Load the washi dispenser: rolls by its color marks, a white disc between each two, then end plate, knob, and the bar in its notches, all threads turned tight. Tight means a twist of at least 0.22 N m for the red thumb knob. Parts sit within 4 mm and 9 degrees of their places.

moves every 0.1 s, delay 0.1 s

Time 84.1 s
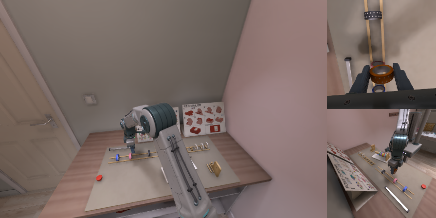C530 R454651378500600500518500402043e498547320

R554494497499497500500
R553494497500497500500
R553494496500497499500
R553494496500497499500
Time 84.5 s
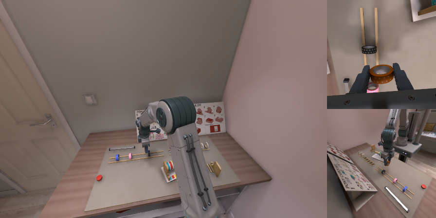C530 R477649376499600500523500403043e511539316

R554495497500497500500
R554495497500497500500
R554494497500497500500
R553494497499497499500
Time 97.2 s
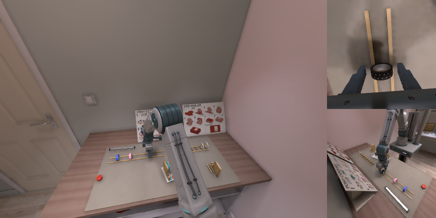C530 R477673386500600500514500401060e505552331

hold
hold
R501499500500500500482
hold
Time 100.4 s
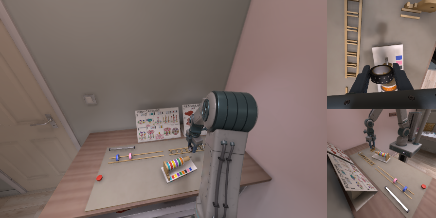C530 R552645371499600500536500407043e541530305

R505532499
R500520500
R499507500
hold
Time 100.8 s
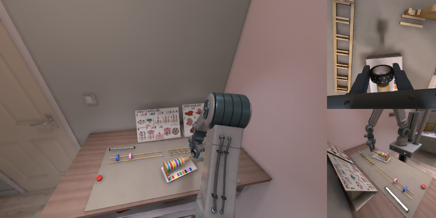C530 R556657370500600500538500407043e544534311

hold
R494508497
R487515494
R485513494
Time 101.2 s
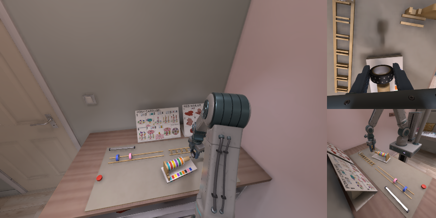C530 R555658370500600500538500407043e543534312

R488506495
R489501495
R486500495
R479500491
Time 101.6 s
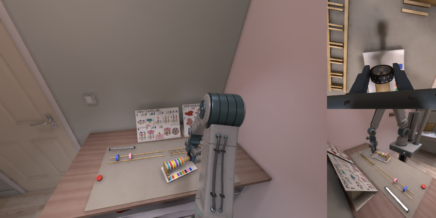C530 R549661367500600500538500407043e541534313

R473500488
R475499489
R481500493
R490500496500500501500
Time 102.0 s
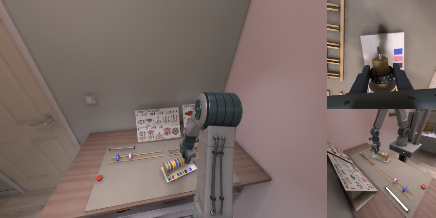C530 R540661364501600500538500407043e537533311

R497500498500500501519
hold
hold
hold
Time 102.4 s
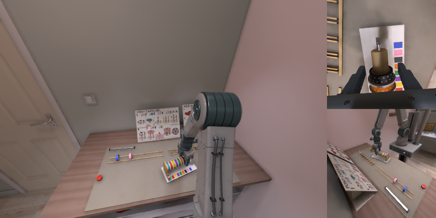C530 R537661362500600500538500407062e536532310

hold
hold
R504482504500501500500
R510468510500502500504
R524477520500504500500
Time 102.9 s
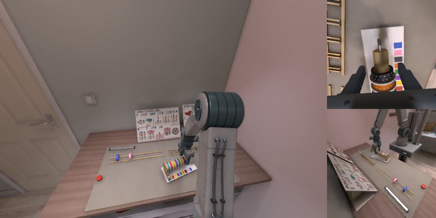C530 R538657363500600500537500407062e537532308

R537497531500506500500
R544508538500507500500e514517529
R545509538500507500500
R544509536500506500500
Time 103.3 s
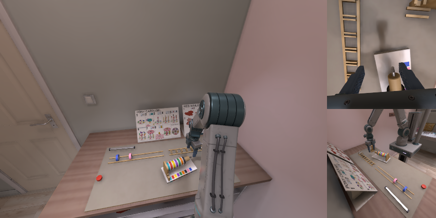C530 R553655376500600500529500404066e541534312

R544510537500507500500
R544510537500507499500
R543509536501507499500
R539508533501506500500
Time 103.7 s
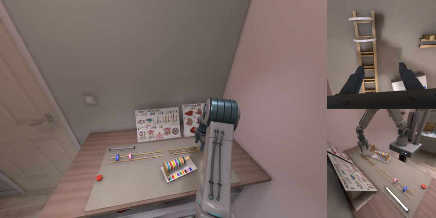C530 R572658392500600499519499402066e550544325

R533507527500505500500
R519504516
hold
hold
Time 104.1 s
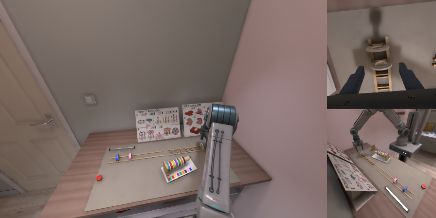C530 R584661401500600499514499401066e556554333

hold
hold
hold
R495512500
R492523500501499500500
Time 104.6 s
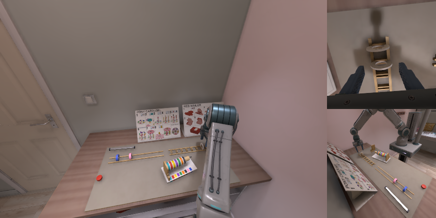C530 R584661401500600500514500401066e556554333

R493528499
R497524499
R499515499
R500506500
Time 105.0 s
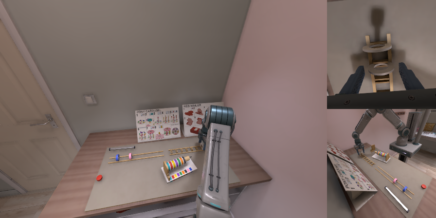C530 R581671401500600500515500401066e557558337

R500501500
R500500500500500500483
hold
hold
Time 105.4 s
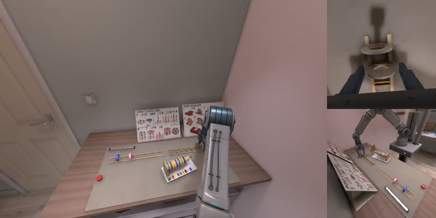C530 R581673401500600500515500401054e557558337

R500500500500500500497
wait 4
R500481500
R498464497
R487464485500497500500e486473479
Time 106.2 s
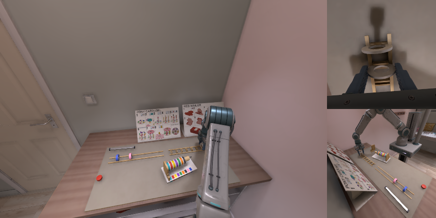C530 R581670401500600500515500401050e557557336

R475477471499494500500
R467489463500492500500
R465496459500491500500
R464501457499491500500
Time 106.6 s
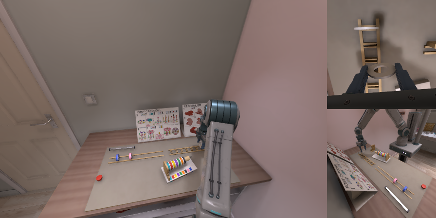C530 R572659391500600500522500402050e551545326

R464501459499491500500
R467501463500492500500
R473500469500493500500
R484501482
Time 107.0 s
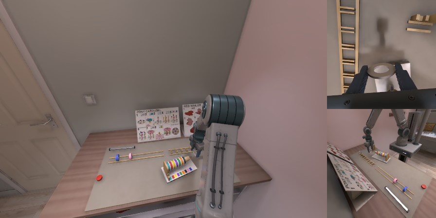C530 R557659374500600500534500406050e544536316

R495500493
hold
R501500500
R499501500
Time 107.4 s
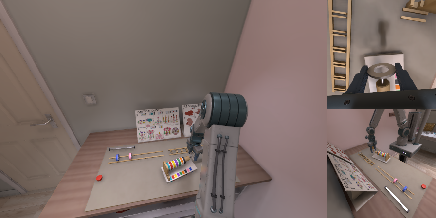C530 R553659369500600500537500407050e542534312

R492502497
R485503494
R483502493
R486501494
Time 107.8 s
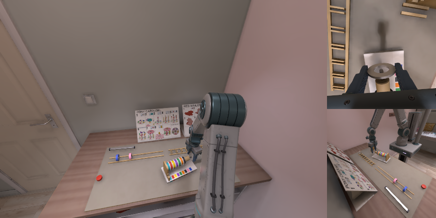C530 R550660368500600500537500407050e541534312

R484500493
R480500492
R479500492
R483500493
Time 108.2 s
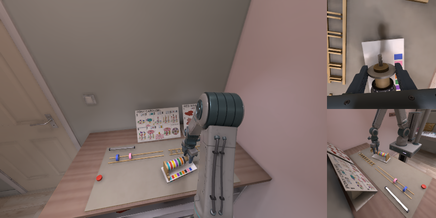C530 R543660365500600500537500407050e538533311

R490500496
R496500498500499501514
hold
R501500500500500500500
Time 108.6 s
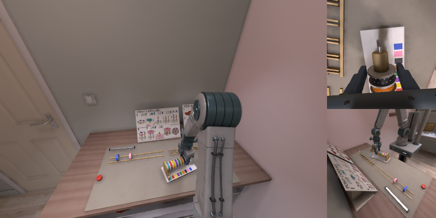C530 R538660363500600500538500407064e536532310

hold
hold
hold
R498482500
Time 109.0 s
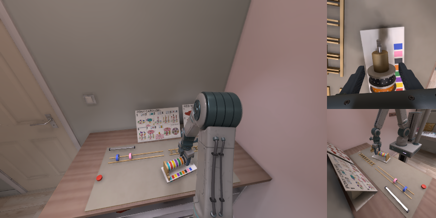C530 R538660363500600500538500407064e536532310

R494465501500500500495
R482460503500501500500
R468468506500502500500
R456484509500503500500
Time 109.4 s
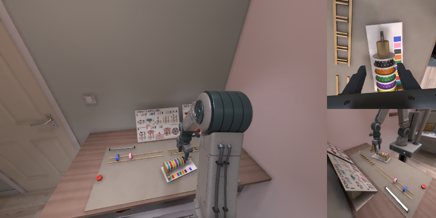C530 R533648364500600500537500407059e534528302

R451499509500503500500
R449509509499503500500
R448511510500503500500
R448512509500503500500
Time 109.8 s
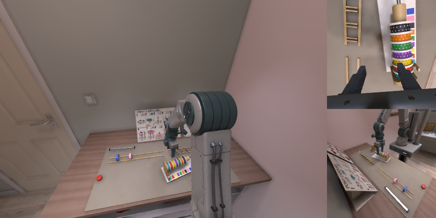C530 R512647368500600500532499405059e528529304

R449512509500503501500
R449513510500503501500e473513518
R449512510500503500500
R449512509501503500500
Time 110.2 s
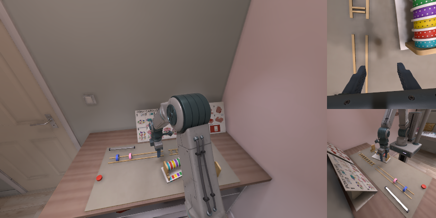C530 R490652372500600499528499404059e518535312

R450512509501503500500
R450512509500503501500
R449512509500503501500
R449512509500503500500
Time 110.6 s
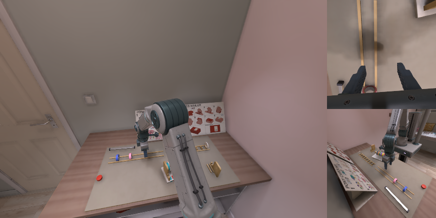C530 R469657377500600500524500403059e507542319

R450512509500503500500
R455511509
R464509507501502500500
R479504504
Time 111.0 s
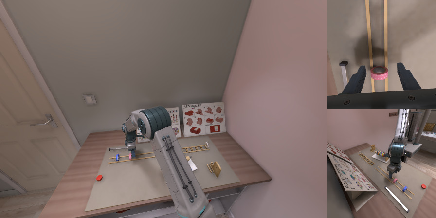C530 R449662380500600499520499402059e495552324

hold
R501500500500500501500
hold
R500502500
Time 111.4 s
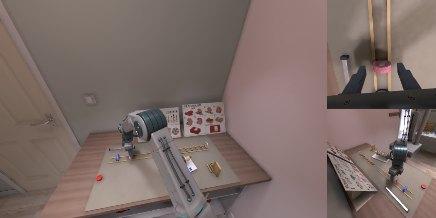C530 R445663381500600500519500402059e491555325

R497511499500503500500
R495522498500505500500
R496526498500504500500
R498522499
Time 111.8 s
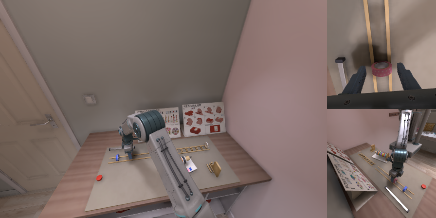C530 R444669381500600500515500401059e489557326

R500513500
R500505500
R500501500
R500500500500500500482
